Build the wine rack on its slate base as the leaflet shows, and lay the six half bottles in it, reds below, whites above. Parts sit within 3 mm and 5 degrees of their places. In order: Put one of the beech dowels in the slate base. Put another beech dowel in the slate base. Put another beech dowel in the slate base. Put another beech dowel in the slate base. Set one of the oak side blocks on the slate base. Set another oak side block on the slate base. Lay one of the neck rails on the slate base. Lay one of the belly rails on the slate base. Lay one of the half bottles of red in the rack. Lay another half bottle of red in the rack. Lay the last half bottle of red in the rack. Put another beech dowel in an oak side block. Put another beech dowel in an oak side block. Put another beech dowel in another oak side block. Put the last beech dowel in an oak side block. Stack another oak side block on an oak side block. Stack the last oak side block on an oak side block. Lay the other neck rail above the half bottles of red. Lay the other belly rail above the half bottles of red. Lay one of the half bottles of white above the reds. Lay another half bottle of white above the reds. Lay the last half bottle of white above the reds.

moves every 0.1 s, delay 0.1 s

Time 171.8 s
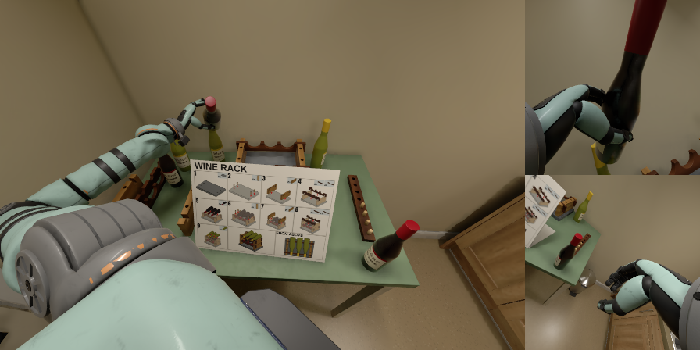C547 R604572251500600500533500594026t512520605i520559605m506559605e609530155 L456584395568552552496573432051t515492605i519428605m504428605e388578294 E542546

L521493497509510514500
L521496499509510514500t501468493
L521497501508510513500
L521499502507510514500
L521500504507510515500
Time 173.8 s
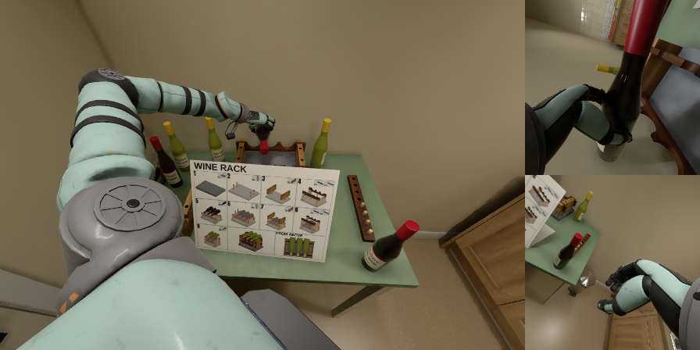C547 R603572251500600500533500594026t512520605i520559605m506559605e609530155 L498609412513585550402517496051t513492605i520428605m506428605e427541342 E542546

L515516503502504515500
L513512503501504512500
L510510501501503509500
L506508499501502506500
L503505498
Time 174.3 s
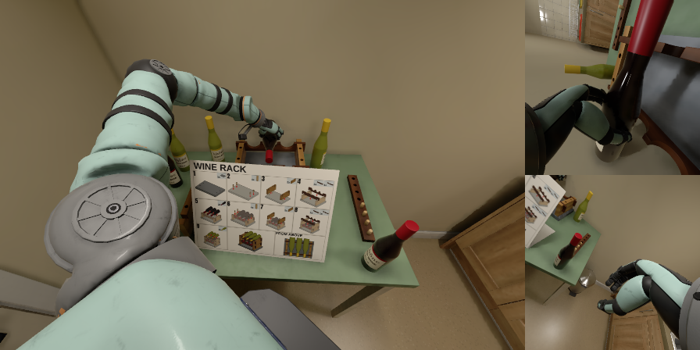C547 R603572250500600500533500594026t512520605i520559605m506559605e608530155 L505619415495585552400492504051t513491605i520428605m506427605e444539348 E542546

L502501498500501501500
hold
L500496498500500500500
hold
hold
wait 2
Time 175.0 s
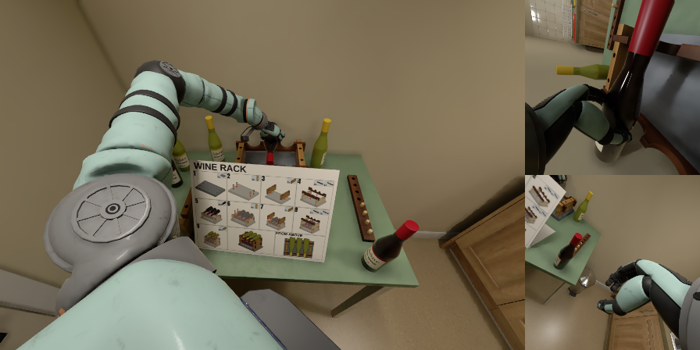C547 R603572251500600500533500594026t512520605i520559605m506559605e608530155 L506622415493585552401489506051t513491605i520427605m506427605e447540349 E542546

L499504498
L498512497501499500500
L498515498
L499514498
L499512498
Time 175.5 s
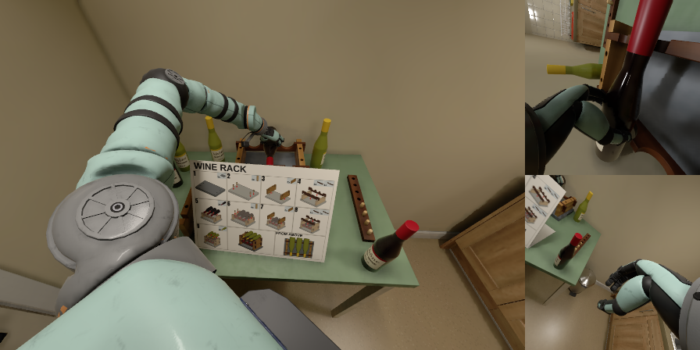C547 R603572251500600500533500594026t512520605i520559605m506559605e608530155 L505628415493585553401489505051t513491605i520427605m506427605e447543349 E542546

L500509497
L500503497
hold
L499497498
hold
hold
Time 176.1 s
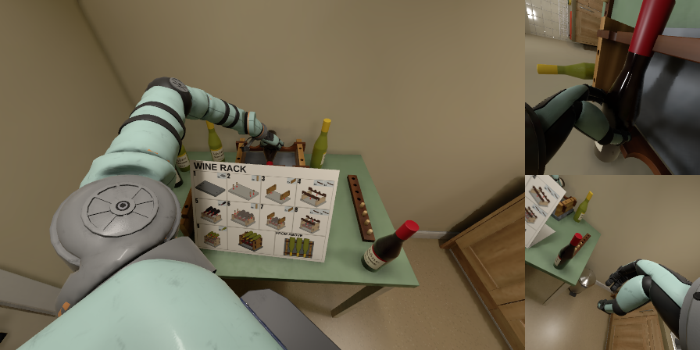C547 R603572251500600500533500594026t512520605i520559605m506559605e608530155 L505632415493585553401489505051t513491605i520427605m506427605e448548349 E542546

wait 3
L500498499t500484498i500507500m500508499
Lt499500500i500501500m500501500
L500497499t500501500i500499500m500499500
L500495498t500501500i500498500m500498500
L500488496t500501500i500498500m500498500
L499479495500500499500t500502500i500497500m500497500
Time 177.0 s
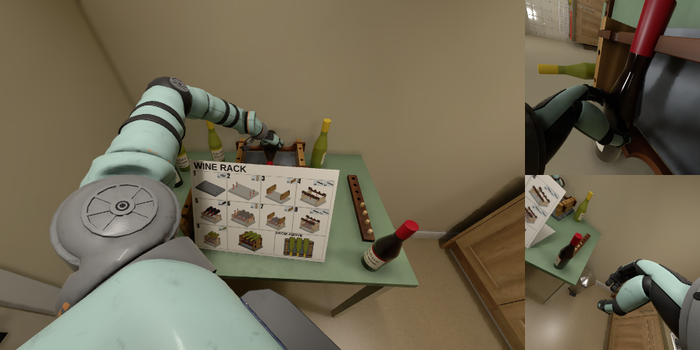C547 R603572251500600500533500594026t512520605i520559605m506559605e608530155 L505631415493585553401489504056t513494605i520425605m506425605e448547350 E542546

L496471494500498497500t500508499i500494500m500495500
L492467495500496494500t500506500i500496500m500497500
L486473499500494490500t500503500i500499500m500501500
L480482504499491486500i500503500
L477486506499490484500
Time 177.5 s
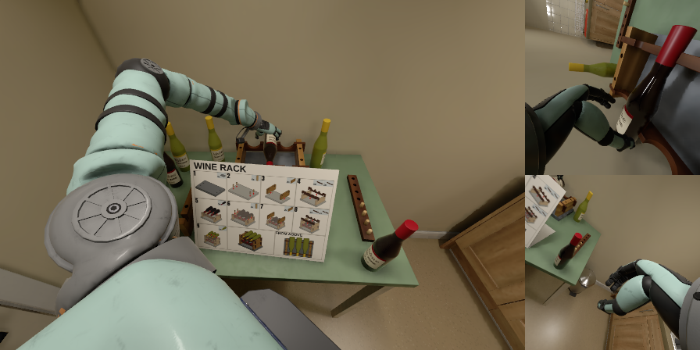C547 R603572251500600500533500594026t512520605i520559605m506559605e608530156 L501617414499585553400501497066t513500605i520421606m506422605e440538347 E542546

L476487506500491484500t500499500
L476487504500491484500
L476487501500491483500
L475488499500491483500
L474488498499490484500
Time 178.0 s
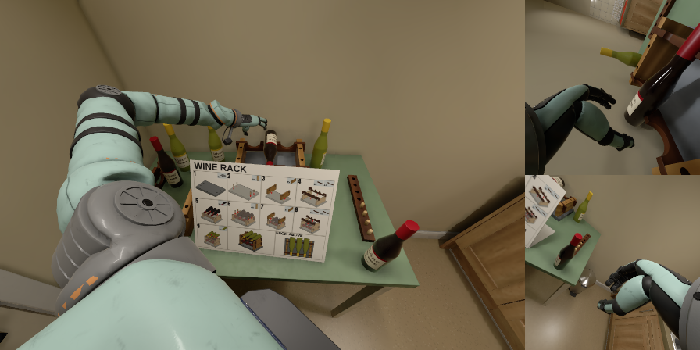C547 R603572251500600500533500594026t512520605i520559605m506559605e609530155 L489611416515583553407530479063t513498605i520423606m506423605e421548339 E542546

L473488497499490484500
L474490495499491483500
L472490494499491483500
L470490493498490484500
L470490491497490484500
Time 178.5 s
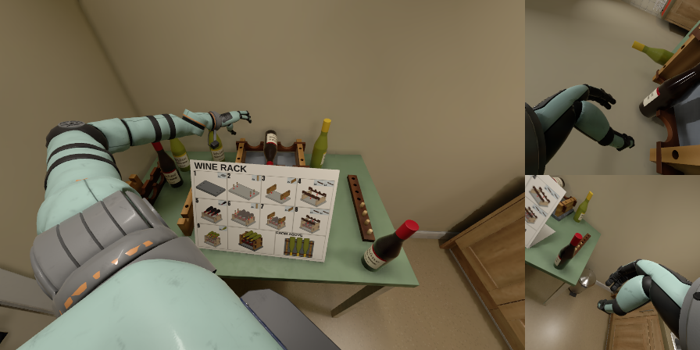C547 R604572251500600500533500594026t512520605i520559605m506559605e609530155 L475605414531578554425555463063t513498605i520423606m506423605e405560328 E542546

L470489490497490484500
L469489490498490484500
L469489490497490484500
L468489490496490484500
L469488490496490484500
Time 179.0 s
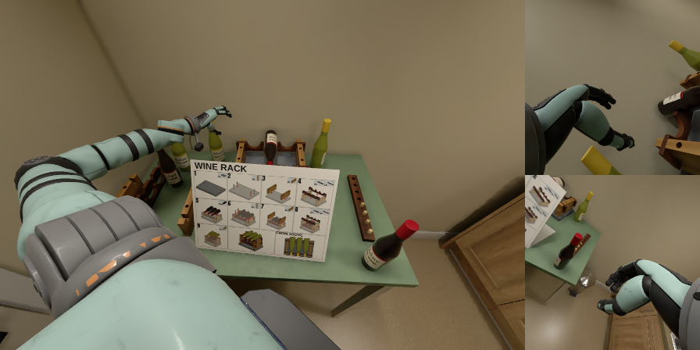C547 R604572251500600500533500594026t512520605i520559605m506559605e609530156 L459599409543571556453570447063t513498605i520423606m506423605e395569313 E542546

L469488492496489484500
L470488493495489485500
L470489493495490485500
L471489494495490485500
L472490495495489486500
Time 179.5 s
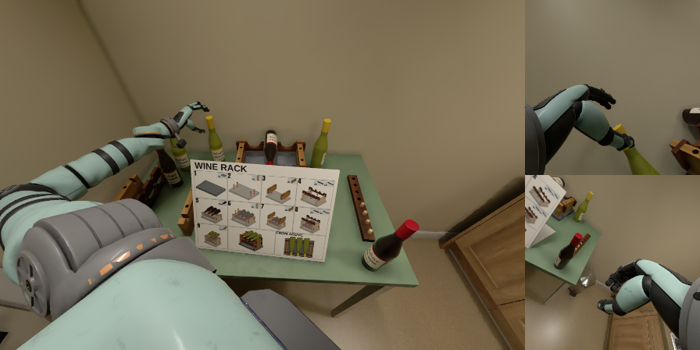C547 R604572251500600500533500594026t512520605i520559605m506559605e609530156 L443593406551563559485574434063t513498605i520423606m506423605e389574300 E542546

L473491496494489486500
L474492497494489486500
L474494497493490486500
L475497496493490486500
L477499495493489487500
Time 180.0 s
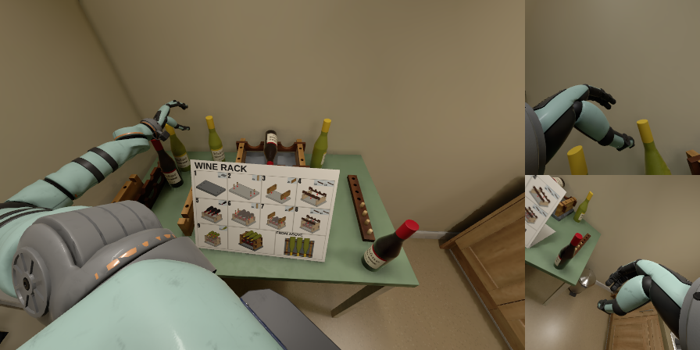C547 R604572251500600500533500594026t512520605i520559605m506559605e609530156 L428589404555556562518564426063t513498605i520423606m506423605e387576291 E542546

L478502493492489487500
L479505492492489487500
L479509491492489488500
L480512489492489488500e500507485
L481515487492489488500e502511483
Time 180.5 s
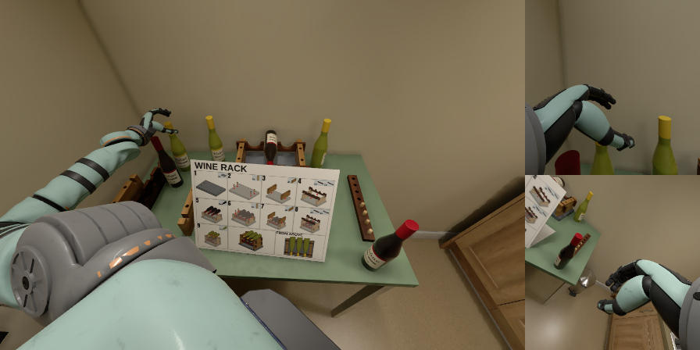C547 R604572251500600500533500594026t512520605i520559605m506559605e609530156 L416593400556552565548544424063t513498605i520423606m506423605e386581283 E542546

L481518485491489489500e504514482
L483521483491489489500e505514481
L483524481491488489500
L484526480491489489500
L485525480491490490500
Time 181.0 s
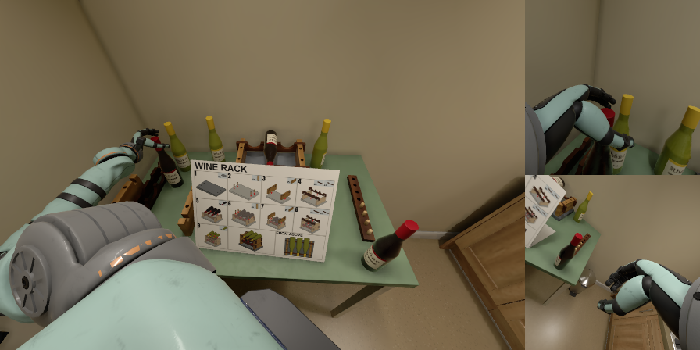C547 R604572251500600500533500594026t512520605i520559605m506559605e609530156 L406605391552551568571519432063t513498605i520423606m506423605e389588273 E542546

L487523482492490492500
L490519485494492494500
L493514489495494495500
L495510492496495497500
L497505496
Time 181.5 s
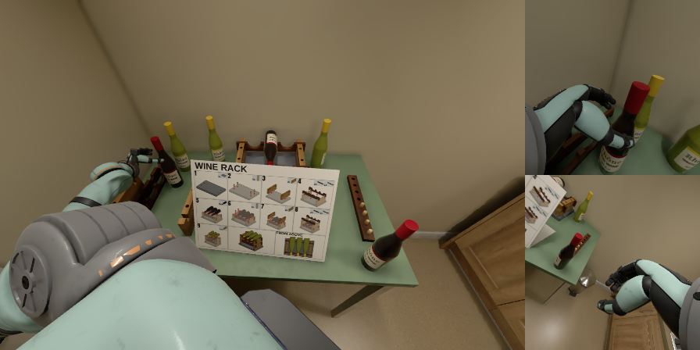C547 R604572251500600500533500594026t512520605i520559605m506559605e609530156 L399616383549552570582501442063t513498605i520423606m506423605e392594265 E542546

L499501499
L501499500500500500500
hold
hold
L500499500
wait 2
L503509504500501499500t500503500i500497500m500497500
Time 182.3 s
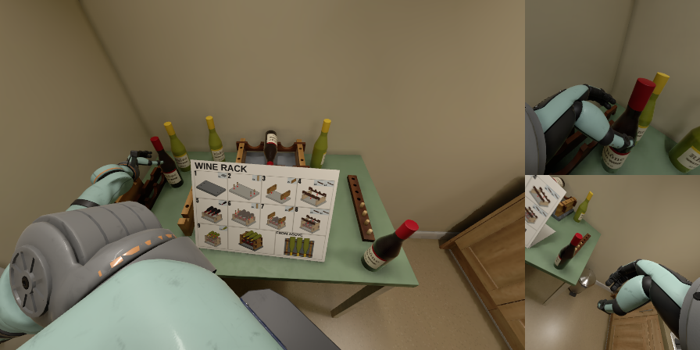C547 R604572251500600500533500594026t512520605i520559605m506559605e609530156 L399617382548553570583500444063t513498605i520423606m506423605e393595265 E542546

L506521509t500507500i500494500m500493500
L507526510
L506527508t500504500
L505526506
L504524504
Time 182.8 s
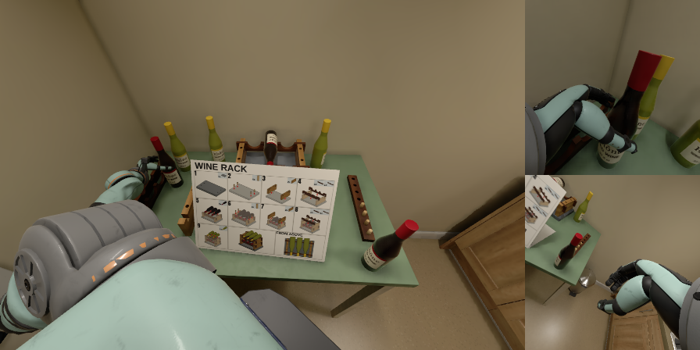C547 R604572251500600500533500594026t512520605i520559605m506559605e609530156 L401628386549552570582499443076t513505605i520417606m506417606e398601268 E542546

L504519503500500500500
L503512503
L501506501
hold
hold
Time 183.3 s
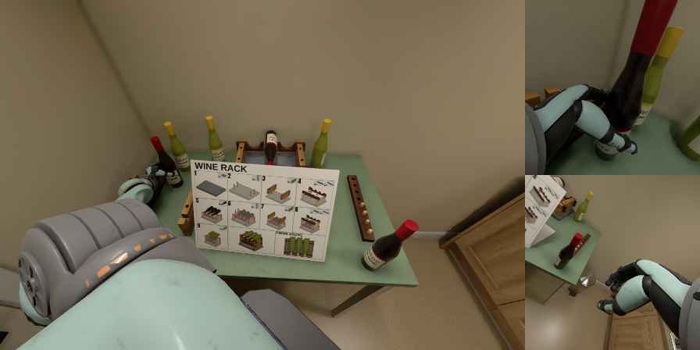C547 R604572251500600500533500594026t512520605i520559605m506559605e609530156 L403638388549552570582499443076t513505605i520417606m506416605e402606271 E542546

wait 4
Lt500495500i500504500m500504500
hold
Li500504500m500505500
Lt500497500i500504500m500505500
Lt500496500i500504500m500505500
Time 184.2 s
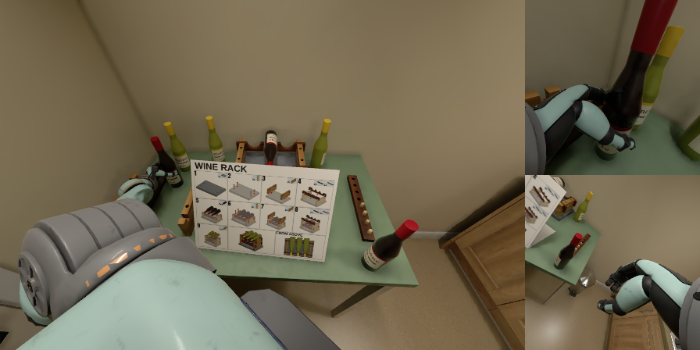C547 R604572251500600500533500594026t512520605i520559605m506559605e609530156 L403638388549552570582499443067t513500605i520421606m506421605e402606271 E542546

Li500504500m500505500
Lt500496500i500504500m500501500
Lt500496500i500499500m500499500
Lt500496500m500499500
Lt500496500
Lt500496500
Lt500496500i500499500
hold
Lt500497500i500501500m500502500
Lt501485498i499508500m500508499
Lt501474495i499514500m499514498
L501493501500501501500t502471494i499515500m499515498
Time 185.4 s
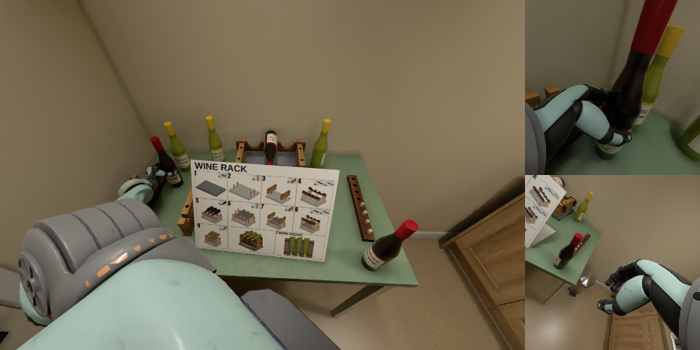C547 R604572251500600500533500594026t512520605i520559605m506559605e609530156 L403638388549552570582499443054t513490605i520424606m506424605e402606271 E542546

L502482501501502502500t502470492i499516499m499517497e490491500
L507470503503505504500i499516499m500517497
L514463505504508508500t506470492
L519457506506511511500
L521457506506512512500
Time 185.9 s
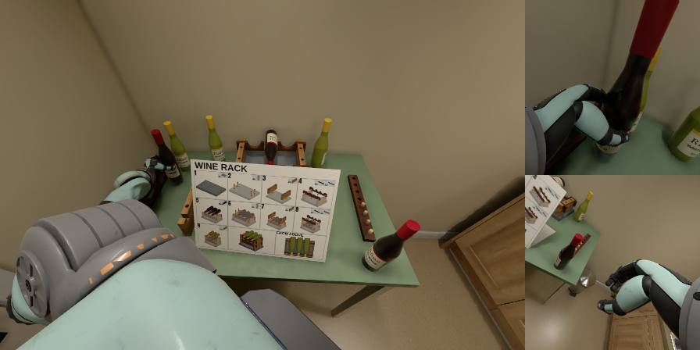C547 R604572251500600500533500594026t512520605i520559605m506559605e610530155 L406627389551553568577506437052t510489604i520426606m505425605e398601271 E542546

L522458507506512512500
L522460508507513512500
L523461508507513512500
L523462508506512513500
L523464507506512513500
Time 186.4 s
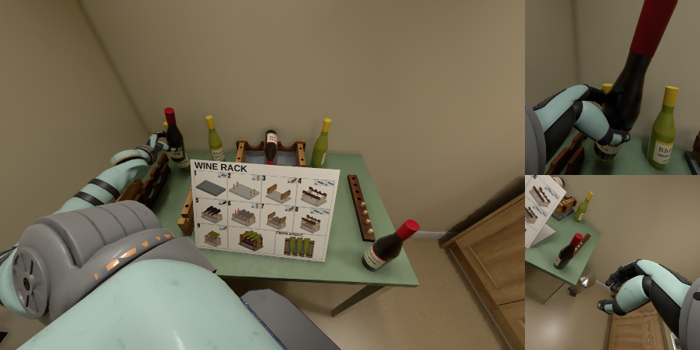C547 R604572251500600500533500594026t512520605i520559605m506559605e609530155 L418607394553558562556531423052t511490604i520426606m505425605e390589277 E542546

L523466507507513512500
L524467507507513512500
L524469507506512513500
L524472507506512512500
L524475507506512512500
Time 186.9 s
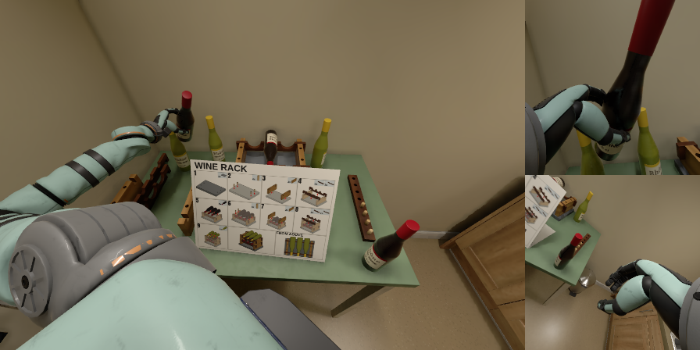C547 R604572251500600500533500594026t512520605i520559605m506559605e609530155 L431590398551564557527550418052t512490604i519426606m505426605e385574287 E542546

L524477507506512513500
L523480506506512513500
L523483505506512512500
L522486504506512513500
L521489504506512513500
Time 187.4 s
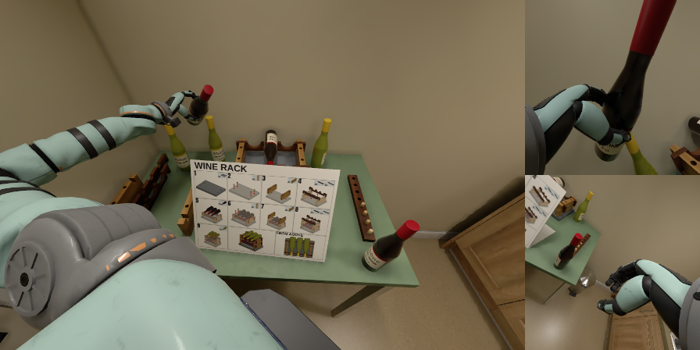C547 R604572251500600500533500594026t512520605i520559605m506559605e609530155 L444581403548571552495562422052t513490604i520426606m505426605e385558298 E542546

L521493504506512513500
L521496503506511513500
L520499503506512512500
L519502502505512512500
L519505502505512513500
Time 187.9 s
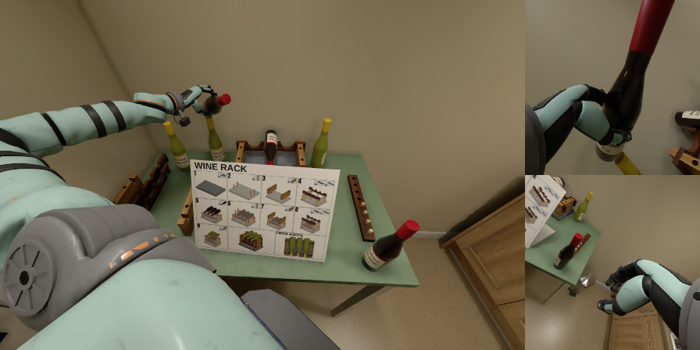C547 R604572251500600500533500594026t512520605i520559605m506559605e609530155 L455580406541576550462565434052t514491605i520426606m505427605e390547308 E542546

L518508502505512513500i499514499m500514498
L518510502505512513500
L518512502505512513500
L518515502505512513500
L518517503505512513500t500468492e516501519
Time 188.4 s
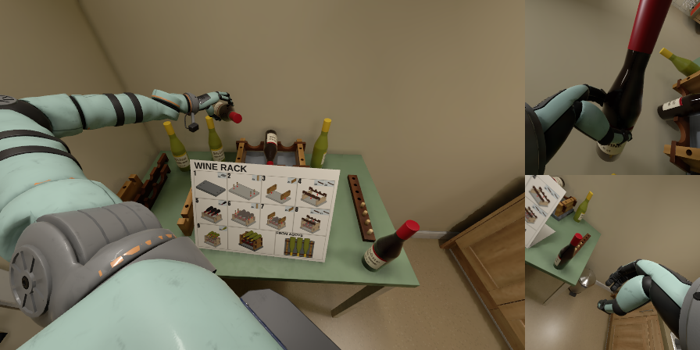C547 R604572251500600500533500594026t512520605i520559605m506559605e609530155 L465587408533581549433557452052t514491605i520426605m505427605e398542318 E542546

L518518504504512513500
L518520504504512513500
L518521504504512513500
L519522504504512513500
L520522504504513513500
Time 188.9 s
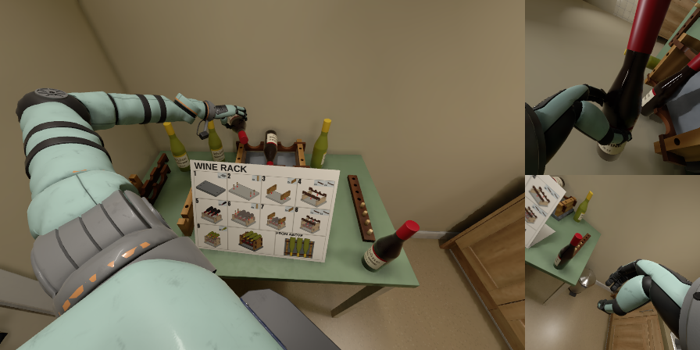C547 R604572251500600500533500594026t512520605i520559605m506559605e609530155 L474601412524584549412540474052t514490605i520426605m505426605e407545329 E542546

L520522504504513512500
L519522504504511511500
L517519504504510510500
L514515503503509509500
L510512501502506507500
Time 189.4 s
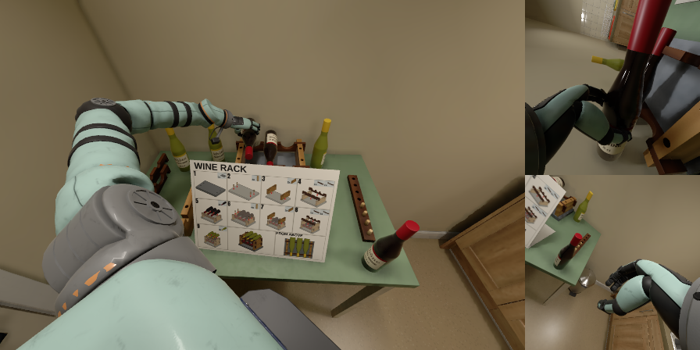C547 R603572251500600500533500594026t512520605i520559605m506559605e609530155 L484616415516585550402520498052t514490605i520426605m505426605e418554338 E542546

L506509500501503504500
L503504499501502502500
Lt499468492m500514497
hold
hold
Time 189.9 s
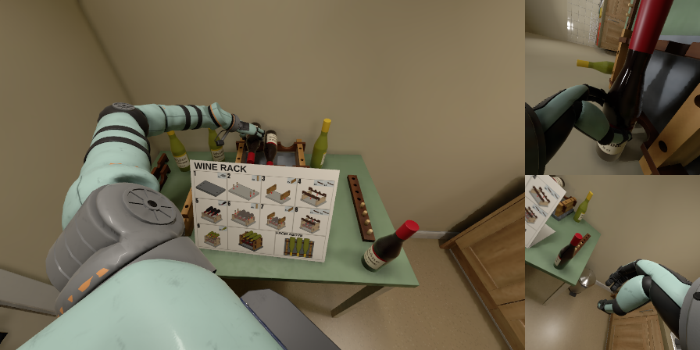C547 R603572251500600500533500594026t512520605i520559605m506559605e609530155 L487622417513585551401512505052t514490605i520426605m505426605e423557341 E542546

L500496498
hold
hold
hold
L498504498501500499500t498468491i499514499
L496511497502500499500
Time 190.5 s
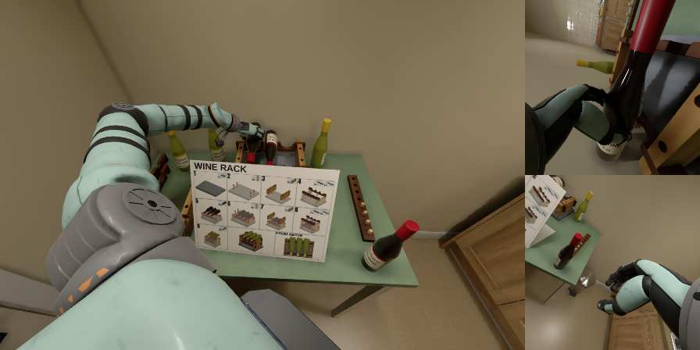C547 R603572251500600500533500594026t512520605i520559605m506559605e609530155 L487622417513585551401512505052t514490605i520426605m506426605e423557341 E542546

L497514497
L499514498
L500513498
L500509498t501470492m500516497
L500503498
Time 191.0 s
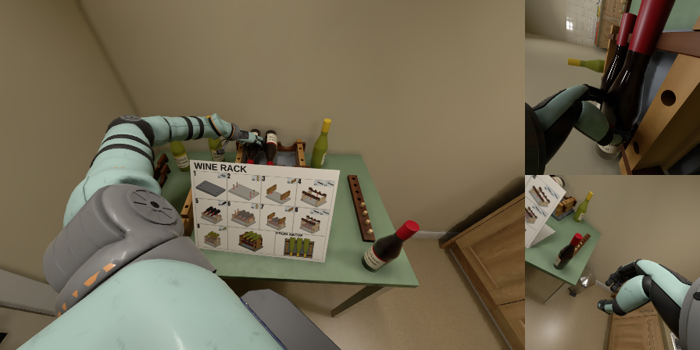C547 R603572251500600500533500594026t512520605i520559605m506559605e609530155 L486631416514584552401513505052t512489604i520426605m506425605e424564340 E542546

hold
hold
hold
hold
hold
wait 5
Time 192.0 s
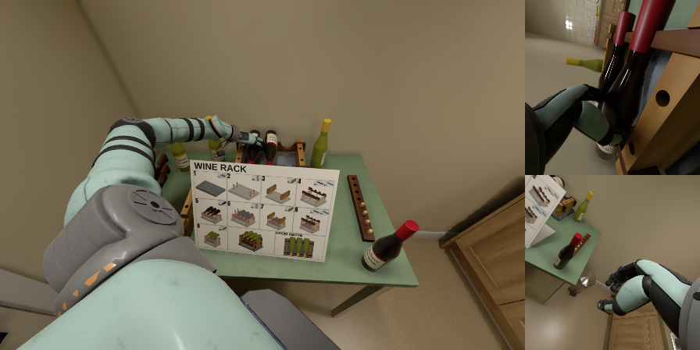C547 R603572251500600500533500594026t512520605i520559605m506559605e609530155 L486632416514584553401513505052t512489604i520426605m506425605e424565340 E542546

L500499498t500478496i499511500m500511499
L500498499t500494500i500503500m500503500
L500497499t500501500i500499500m500499500
L500496498t500501500i500499500m500499500
L499491497t500501500i500498500m500498500
L499484495t500502500i500497500m500497500
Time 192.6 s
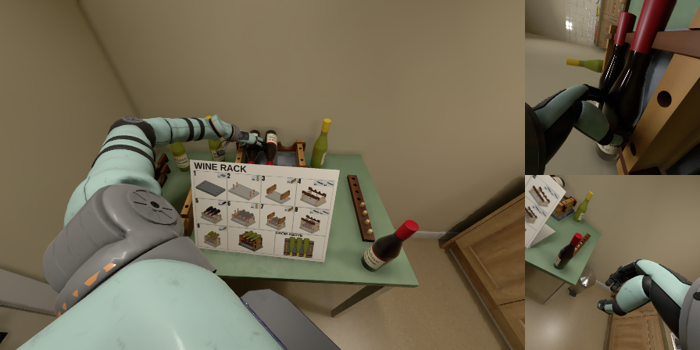C547 R603572251500600500533500594026t512520605i520559605m506559605e609530155 L486631416514584552401513505056t513492604i520424605m506424605e424565340 E542546

L499478494t500506499i500494500m500494500
L498477493t500508500i500496500m500497500
L498480494t500505500i500499500m499500500
L499484496i500503500m499503500
L500490498t500499500i500504500m500504500
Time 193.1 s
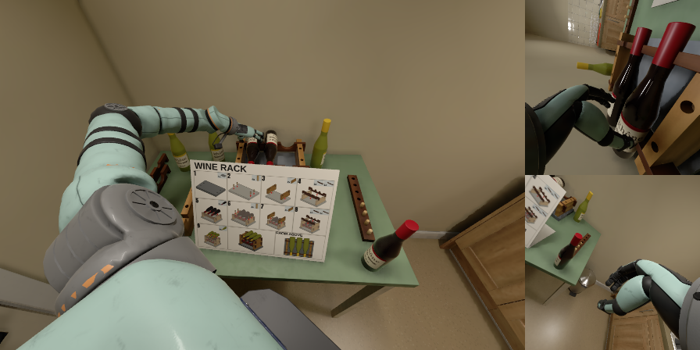C547 R604572251500600500533500594026t512520605i520559605m506559605e609530156 L486621414514584553401513505067t513499604i520420605m506420605e420557339 E542546

hold
Lm500501500
hold
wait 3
L499498498
hold
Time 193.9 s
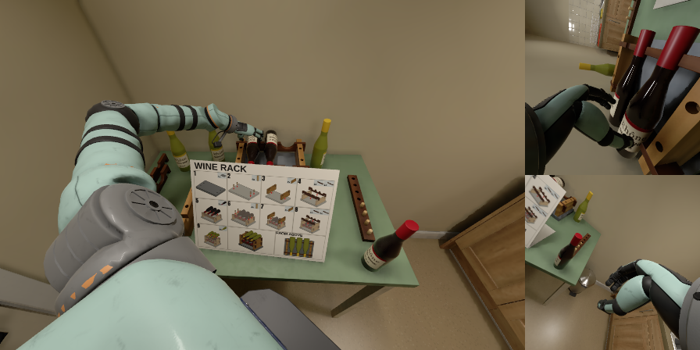C547 R604572251500600500533500594026t512520605i520559605m506559605e609530155 L486620414514584552401513505063t513498604i520423605m505423605e420555339 E542546

hold
L500498499
hold
Le502494501
Le505488503
Le507487505
